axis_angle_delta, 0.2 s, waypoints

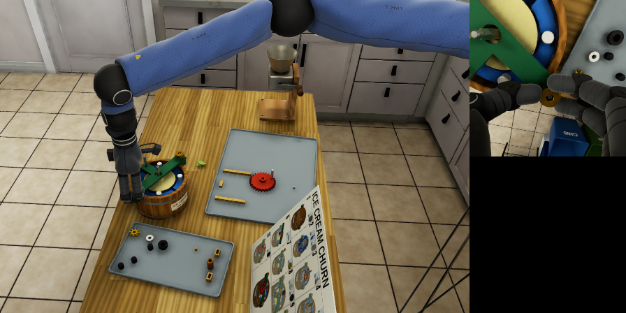R 996 -78 113, 0 0 -100, -32 95 0, 9, tips 0 -18 158, 15 8 158, -15 19 160. Base. Camera 581 627 947, 14 -73 -67, -98 -20 1

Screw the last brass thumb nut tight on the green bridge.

position: 0.0 0.0 0.1; rotation: 0.24 -0.13 0.96 0.5; gripper: 0.0; thumb: 0.0 1.8 -1.2; index: 0.0 -0.4 -0.2; middle: 0.0 -2.2 -1.2
base: 0.0 0.0 0.0
